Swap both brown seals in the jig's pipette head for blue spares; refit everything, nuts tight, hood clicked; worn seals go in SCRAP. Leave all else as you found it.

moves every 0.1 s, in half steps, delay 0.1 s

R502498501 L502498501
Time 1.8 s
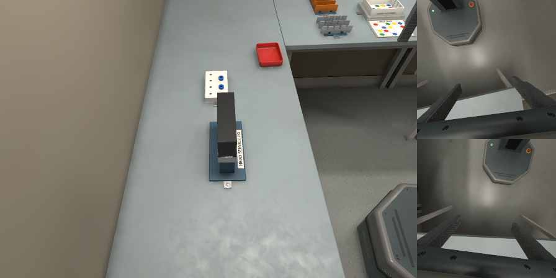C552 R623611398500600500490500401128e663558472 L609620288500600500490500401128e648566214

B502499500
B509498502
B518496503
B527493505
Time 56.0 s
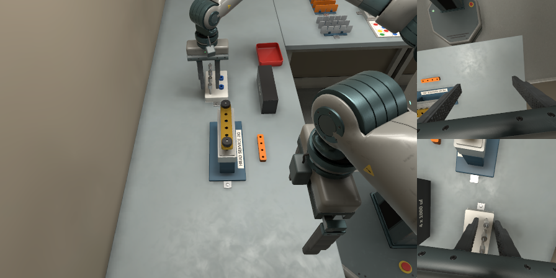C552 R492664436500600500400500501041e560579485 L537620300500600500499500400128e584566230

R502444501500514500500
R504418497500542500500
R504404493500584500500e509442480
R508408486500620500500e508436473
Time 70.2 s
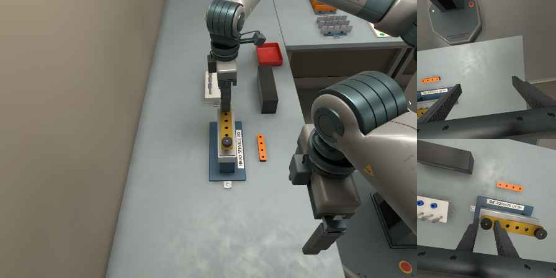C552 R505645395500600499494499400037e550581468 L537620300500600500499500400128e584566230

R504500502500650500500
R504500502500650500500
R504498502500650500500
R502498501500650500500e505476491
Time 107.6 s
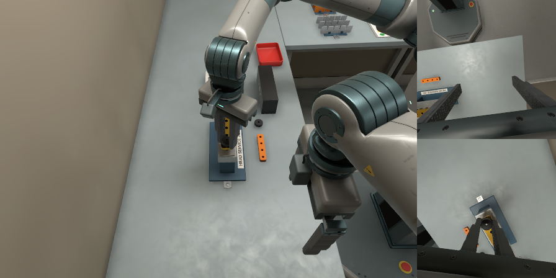C552 R505646360500600501414500551027e545573435 L537620300500600500499500400128e583566230

R502498501500350500500
R503498499498350499500
R503498499498350499500e493526501
R503498499498348499500
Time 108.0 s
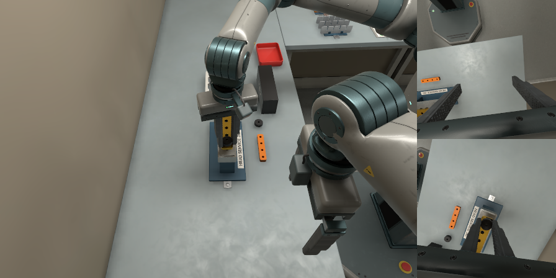C552 R505645360500600501405500469027e544577436 L537620300500600500499500400128e584566230

R503498499498348499500
R503496499500350500500
R503496499500350500500
R504494500500350500500
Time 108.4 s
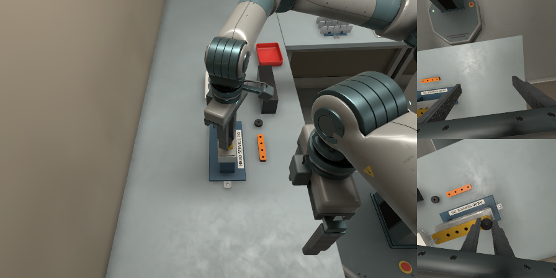C552 R505645360500600500462500408027e543581436 L537620300500600500499500400128e584566230

R504494500500350500500e496516498
R504494502500350500500
R504492502500364500500
R504492502500406500500
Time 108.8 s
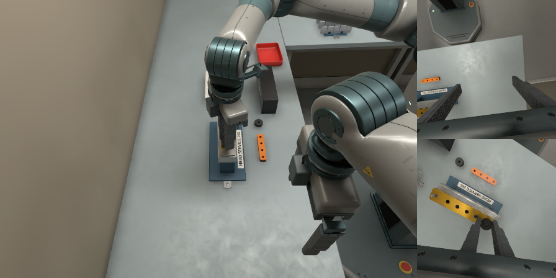C552 R505645360500600500544500410027e542584437 L537620300500600500499500400128e584566230

R504492502500450500500
hold
hold
hold
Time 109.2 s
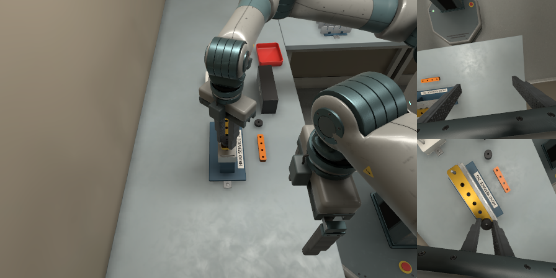C552 R505645360500600500577500436027e542585437 L537620300500600500499500400128e584566230

R504494502500548500510
R504494502500596500500
R504494502500632500500
R501500503500644500500
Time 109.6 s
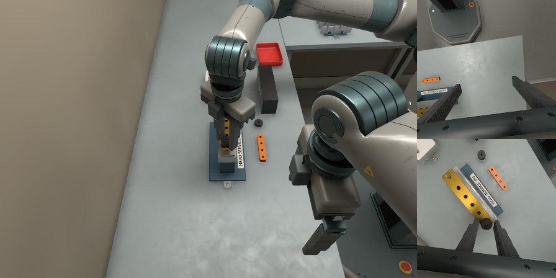C552 R505645360500600500562500421037e542585437 L537620300500600500499500400128e584566230

R501502503500648500500e505480496
R501500503500650500500
R504498502498650499500
R504498502498650499500
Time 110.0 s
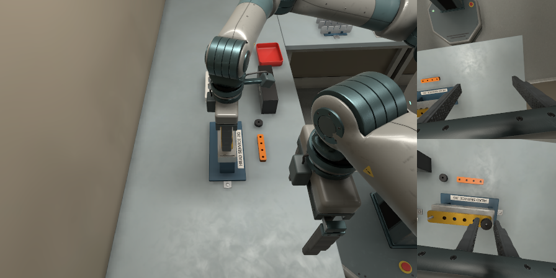C552 R505645360499600500484500401037e543581436 L537620300500600500499500400128e583566230

R503500504498650499500
R501498503500650500500
R501498503500650500500e507476492
R502498501500650500500
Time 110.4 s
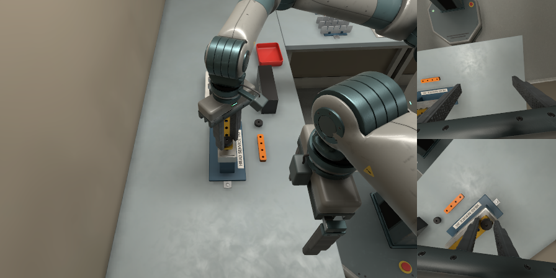C552 R505645360500600500415500447037e543578436 L537620300500600500499500400128e583566230

R502498501500650500500
R504498502500650500500
R504498502500650500500
R503498504500650500500e510470490
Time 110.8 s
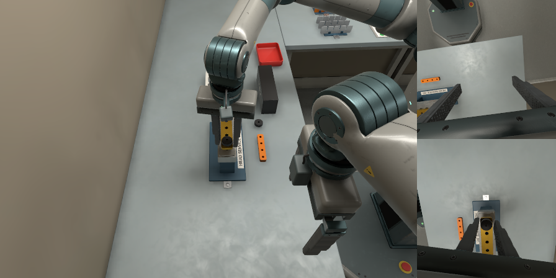C552 R505645360500600500408500539037e545573435 L537620300500600500499500400128e583566230

R502498501499652502500
R502498501500654500500
R502498501500656500500
R501498503500656500500
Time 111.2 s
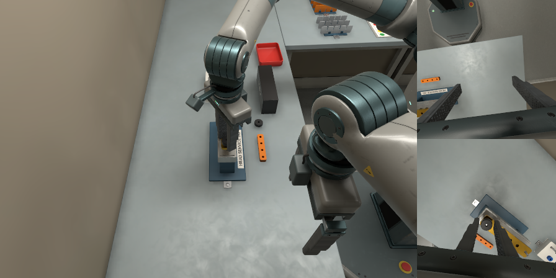C552 R505645360500600500460500592037e547568434 L537620300500600500499500400128e583566230

R501498503500658500500
R504498502500658500500e516462479
R504498502500658500500
R504498502500658500500
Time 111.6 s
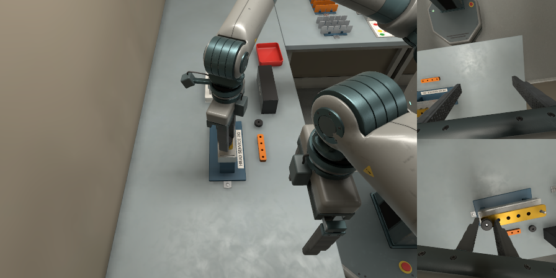C552 R505645360500600500547500588037e549563432 L537620300500600500499500400128e583566230

R502498501500658500500
R501498503500658500500
R501498503500642500500
R504498502500598500500
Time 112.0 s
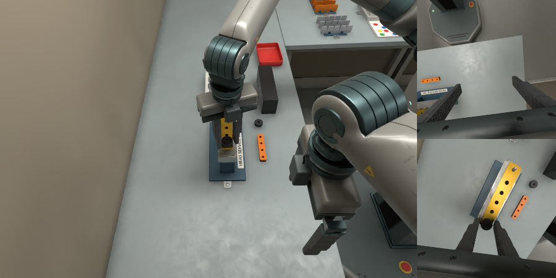C552 R505645360500600500598500518037e552555428 L537620300500600500499500400128e583566230

hold
hold
R501498503
hold
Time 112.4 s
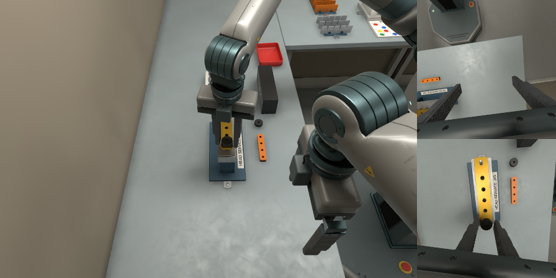C552 R505645360500600500597500476037e554552425 L537620300500600500499500400128e583566231

R502498501500498500463
R502498501500464500500
R502498501500416500500
R502498501500374500500
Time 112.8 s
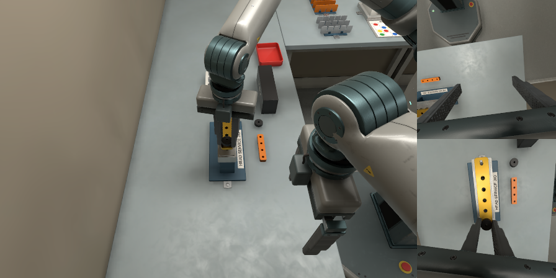C552 R505645360500600500598500480026e554553425 L537620300500600500499500400128e583566231

R502498501500352500500
R502498501500344500500
R502498501500342500500e480544521
R502498501500342500500
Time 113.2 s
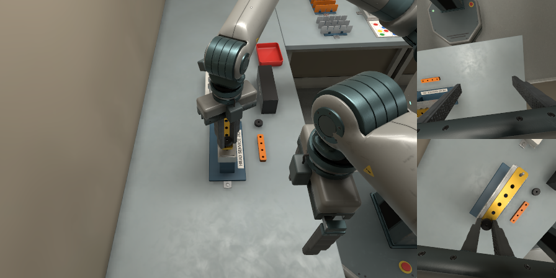C552 R505645360500600500585500553026e551559429 L537620300500600500499500400128e583566230

R502498501500342500500
R502498501500342500500
R502498501498342499500
R502498501500344500500e486538508
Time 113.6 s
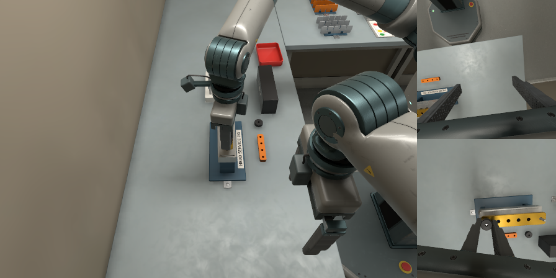C552 R505645360500600500512500599026e548565433 L537620300500600500499500400128e584566230

R502498501500348500500
R502498501500350500500
R502498501500350500500
R502498501500350500500
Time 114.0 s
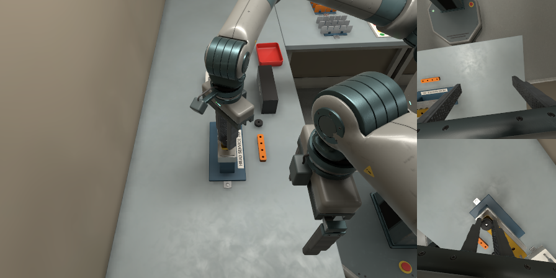C552 R505645360500600501431500573026e546571434 L537620300500600500499500400128e584566230

R502498501500350500500
R502498501498350499500e491530504
R502498501498348499500
R502498501498348499500
